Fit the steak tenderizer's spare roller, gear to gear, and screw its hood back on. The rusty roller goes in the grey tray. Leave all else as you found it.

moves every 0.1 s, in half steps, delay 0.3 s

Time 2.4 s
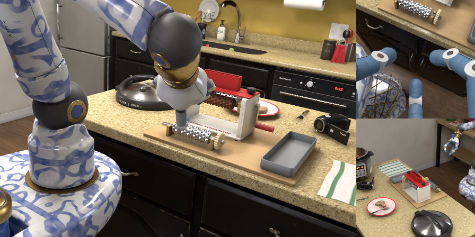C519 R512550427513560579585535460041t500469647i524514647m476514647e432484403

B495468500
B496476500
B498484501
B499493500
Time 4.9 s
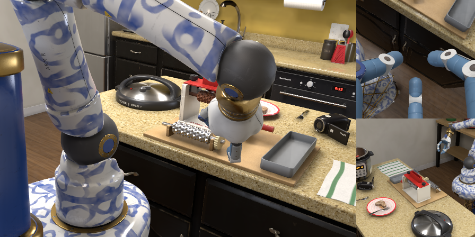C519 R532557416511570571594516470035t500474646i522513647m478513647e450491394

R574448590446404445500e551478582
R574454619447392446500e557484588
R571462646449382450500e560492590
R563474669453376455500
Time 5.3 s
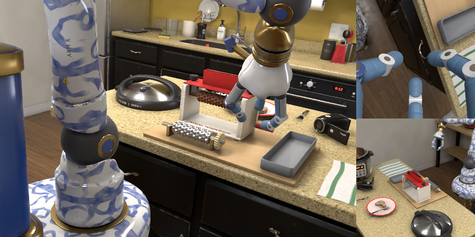C519 R546547428508589545592477530035t500474646i522513647m478513647e461486410

R550488682461374462500
R533500688468376469500e561514581
R516512686476380475500e557520569
R502520670484390480500e551524560
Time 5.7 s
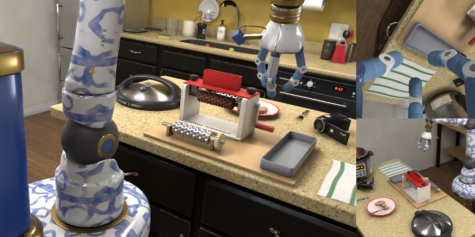C519 R560542462511598519522479595035t500474646i522513647m478513647e474486430

R491520655488402485500e546524554
R485518631493418488500e538522544
R483516602498436492500e528518530
R484512571502454494500
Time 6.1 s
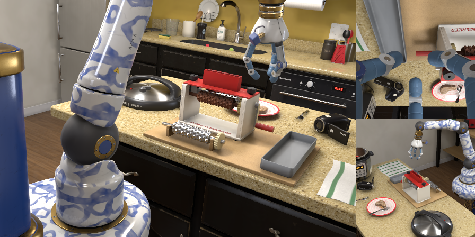C519 R561545499512598513442496581035t500474646i522513647m478513647e486491444

R491506539502472497500
R496502517
hold
hold
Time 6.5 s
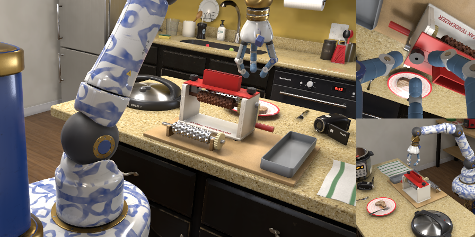C519 R558548515511598516416500555035t500474646i522513647m478513647e491494450

hold
hold
R506512516491500506500
R513526530481498514500
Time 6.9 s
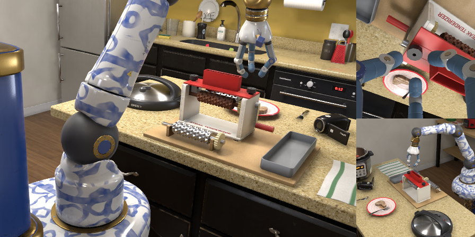C519 R558548516511598517416500554035t500474646i522513647m478513647e491494450

R515540532477498516500
R508542520478500514500
R502538508487500508500
R502536504
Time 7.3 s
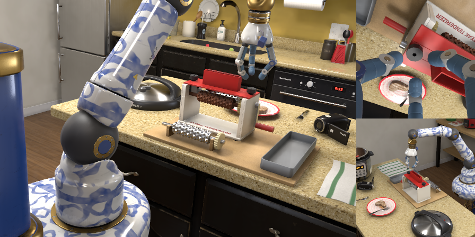C519 R560553520503600506415499553035t500474646i522513647m478513647e500503460

R500528500
R500520500
R500512500
hold
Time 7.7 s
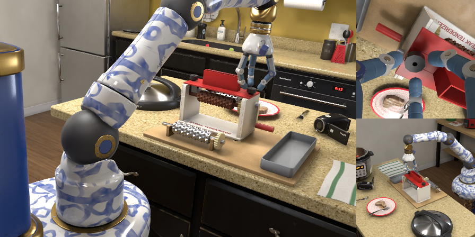C519 R560561521500600501415499553035t500474646i522513647m478513647e503507464

hold
hold
R518498498498500499500
R532498495
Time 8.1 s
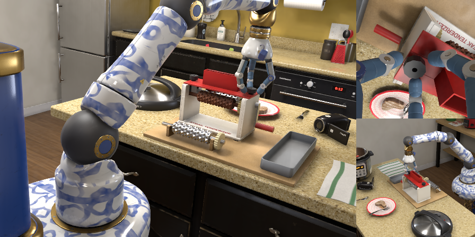C519 R560562521500600501415499553035t500474646i522513647m478513647e503507463

R516500479
R486500467
R459496478i498498499
R451498506m504501499
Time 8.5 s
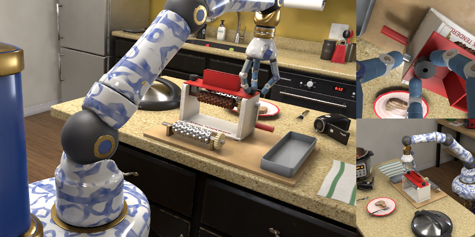C519 R564562519500600500416500554037t500474646i524514647m478513647e505508463

R463500533m510502498
R488500547m512500497
R523502542m505501499
R542504530499498502500t500506499m501501500
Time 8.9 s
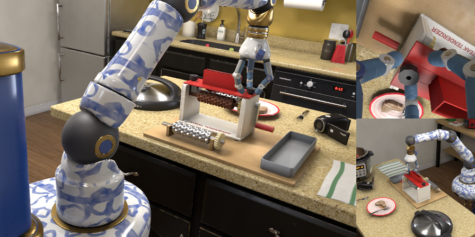C519 R556561520501600500416500554038t500474647i522513647m474513647e499503461

R543502497t500507499
R535500466t500503499
R508498448t500500499
R484500451t500499500i496493499
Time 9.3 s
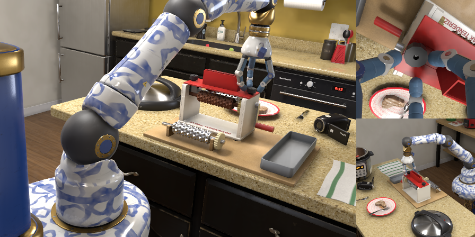C519 R562562525500600499415500553037t500474647i523517647m478513646e506512468

R458498477i497494498
R448498506i499498499
R463500533i501499500m511501498
R491500547m511500498
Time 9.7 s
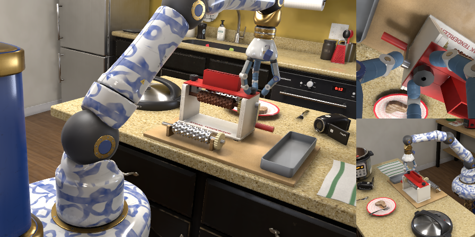C519 R560562517500600500416500554041t500474646i522514647m467510648e502504460

R524502543m504501500
R542504530m501501500
R544502496t500507498
R534498463t500502499m499500500
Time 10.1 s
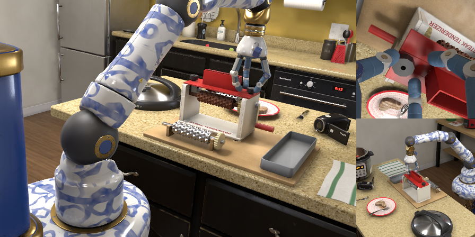C519 R558561524500600499416501554038t500469648i522513646m478512646e503508465

R508498448
R483500453i496493498
R458498480i497495498
R450498507i499498499
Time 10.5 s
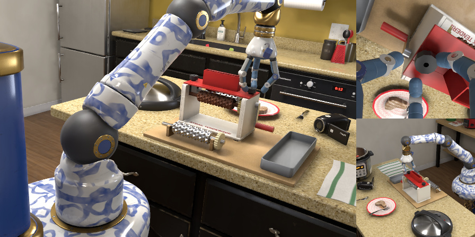C519 R564562519500600499415500553038t500475646i525517647m478513646e506509464

R462500532i501499500m511503498
R488500547m511500498
R524502543m504500500
R542502530m501500500
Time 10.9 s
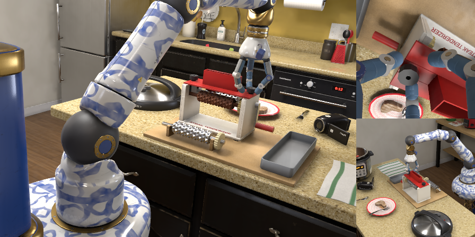C519 R556561520500600500415500553037t500474646i522512646m475513647e500504461

R543502497t500507499
R533500464t500502500m499500500
R508498448i499496500
R484500451t500499500i496493499
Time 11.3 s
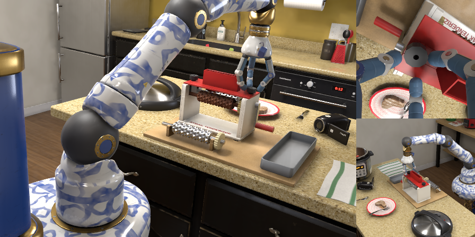C519 R562562525500600499415500553037t500474646i523517647m478513646e507512467

R459498478i497494499
R448500506i499498500
R462500532m512503498
R490498548m513501498
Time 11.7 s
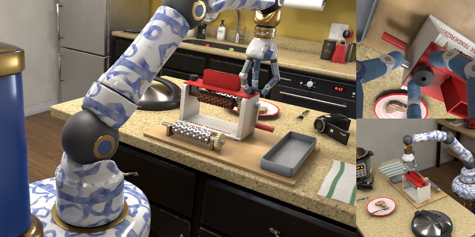C519 R561561517500600500416500554041t500474647i522514646m467510648e502504460

R523502544i500501500m504500499
R541504529t500506499m501500500
R544502496t500507498m498500500
R536498464t500503499
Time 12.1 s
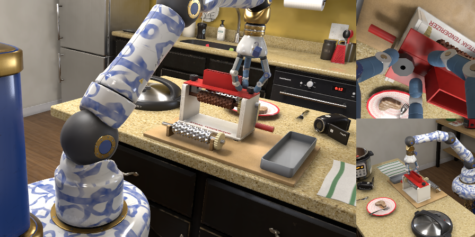C519 R558561524500600499416501554038t500469648i522513647m479513646e503508465

R508498448t500501500
R482500452t500499501i498490499
R459498478i498493499
R450498507t500499500i499498500
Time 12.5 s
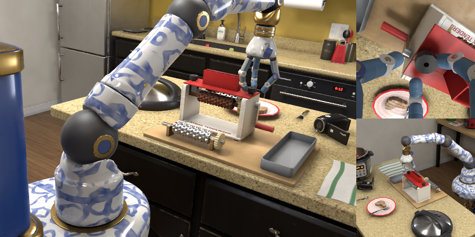C519 R564561520500600499415500553038t500475646i524518647m478513646e506509464

R462500532m512503499
R488500547i500501500m513501499
R524502543m504500500
R543502529t500506499m500499500
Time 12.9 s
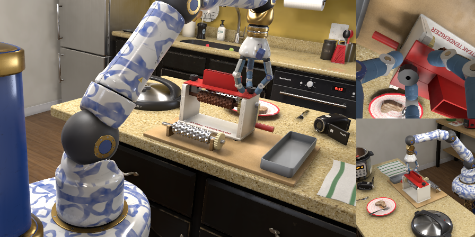C519 R556561520500600500415500553038t500474647i522512647m475513647e500504461

R544502496t500508498m498500500
R534500463t500503499
R508498448t500501500
R483500453t500499500i497493499
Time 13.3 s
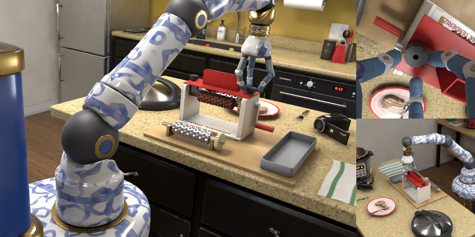C519 R562561525500600499415500553037t500474647i523517647m478513647e507512467

R458498480i498494499
R450498507i499498500
R462500532m512503498
R489500545m512502498
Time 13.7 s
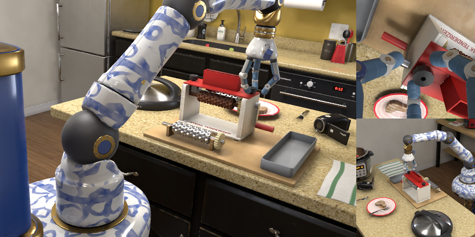C519 R561561517500600500416500554041t500475646i522514647m467510648e502504460

R524502543m504500499
R542502530m500499500
R544502498t500507499m499500501
R534500463t500503500
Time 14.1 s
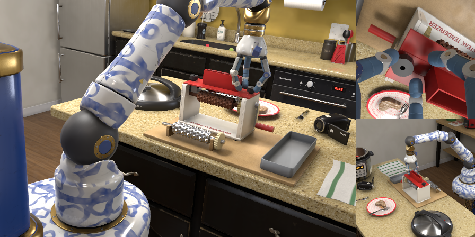C519 R558561524500600499416501554038t500469648i522513647m479513646e503508465

R508498448t500501500i500496499m499500500
R484500451t500499500i499490498
R458500480
R448498506i499498500m505500499
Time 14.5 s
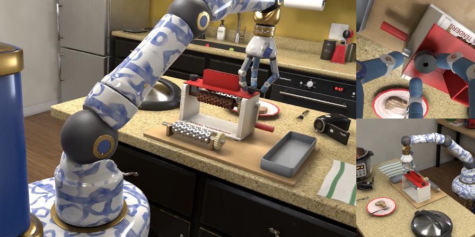C519 R564561520500600499415500553037t500475647i524518648m478513647e506509463

R462500532i500500501m512503498
R492498548i500501500m510500498
R524502543i500501500m503500500
R541504529m500500501
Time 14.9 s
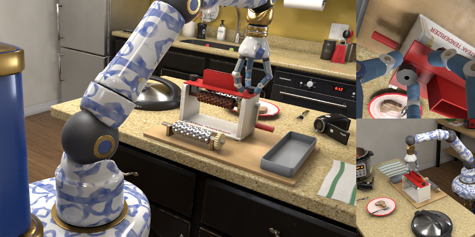C519 R556561520500600500416500553037t500474647i523512647m476513647e500504461

R542502494t500506498
R536500464m499500500
R507498450t500501500
R482500455i496493499
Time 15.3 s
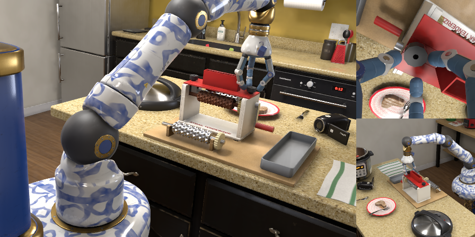C519 R562561525500600499415500553038t500474647i523517647m478513647e507512467

R456498480t500499501i497496499
R448498506i499499499
R465500532m510499498
R493500543i500501500m507498499
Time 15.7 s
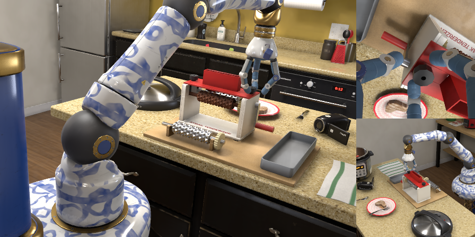C519 R560561517500600500415500553041t500474647i523513647m468513648e502504460

R518502524m502499500
R527502499t500505498
R519500489t500506498m499500500
R510500492
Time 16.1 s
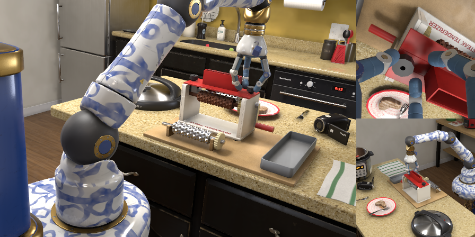C519 R558561522500600499416501554038t500469648i522513646m479513647e503506463

Rt500501500
R500500500t500499500
Rt500502500i498499500m502499500
Rt500504500i496498500m504498500
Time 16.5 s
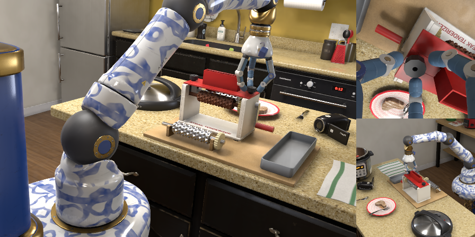C519 R560561521500600499415500553035t500475646i523513646m478513647e504507463

hold
Rt500504500i496497500m504498500
Rt500504500i496497500m504497500
Rt500504500i496497500m504497500
Rt500499500i496498500m500500499
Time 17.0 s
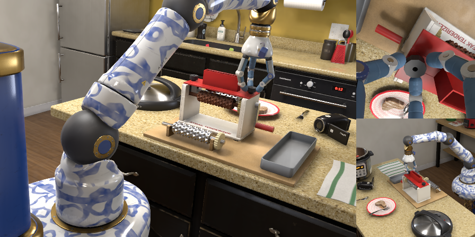C519 R560561521500600499415500553027t500479646i519511646m481511647e504507463

Rt500503499i496498498m505497498
Rt500508496i490494494m511494494
Rt500510496i489494494m513493494
hold
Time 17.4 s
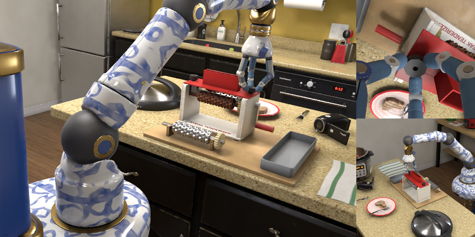C519 R560561521500600499415500553024t500479647i517509647m482510647e504507463

R500494500i490494495
R500490500
R500488500
R498488499
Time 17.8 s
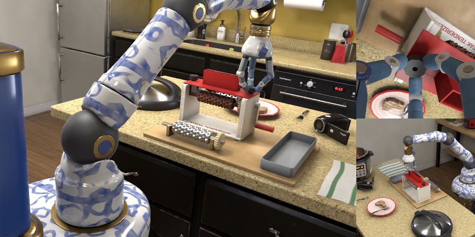C519 R560560521500600499415500553022t500481646i516509646m483509646e504507463

R498488499
hold
hold
hold
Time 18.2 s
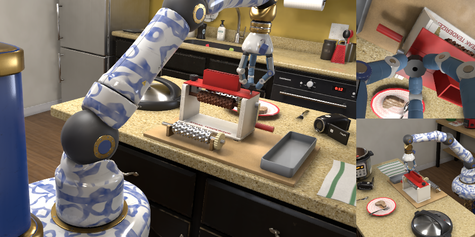C519 R560558521500600499415500553022t500481646i516509646m483509646e504507463

R498476492500506500500
R497458479500510500500
R491468448500516500500
R488492420500520500500
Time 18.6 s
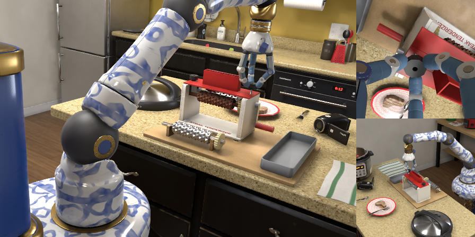C519 R560556521500600499416500555022t500481646i516509646m483509646e504507463

R485518406500522500500t500510496i490493495m512492494
R486540409500524500500t500511495i488492493m513491493
R487558419500524500500t500512494i487491492m515491492
R487570426500522500500t500513494i486491492m515491492
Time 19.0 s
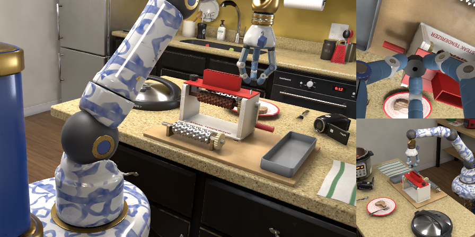C519 R558554506500600500424500565022t500481646i516509646m484509646e497498452

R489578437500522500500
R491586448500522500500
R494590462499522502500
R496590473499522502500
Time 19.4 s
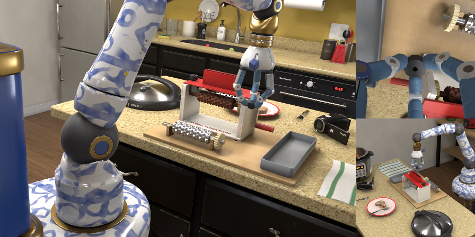C519 R555569490500600500437500578021t500481646i516509646m484509646e490492443

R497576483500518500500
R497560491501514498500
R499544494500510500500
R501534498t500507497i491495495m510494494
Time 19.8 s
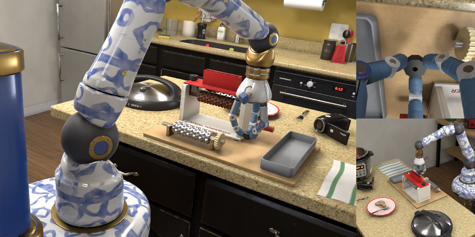C519 R554587484500600500450500586021t500481646i516509646m484509646e491492443

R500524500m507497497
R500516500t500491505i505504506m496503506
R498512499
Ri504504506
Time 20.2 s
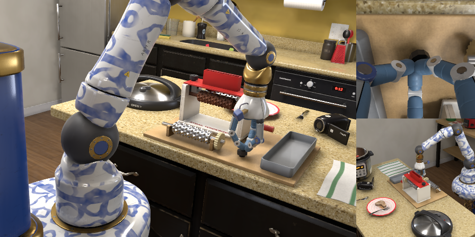C519 R554595483500600500454500589000t500491642i506502641m494502641e494494445

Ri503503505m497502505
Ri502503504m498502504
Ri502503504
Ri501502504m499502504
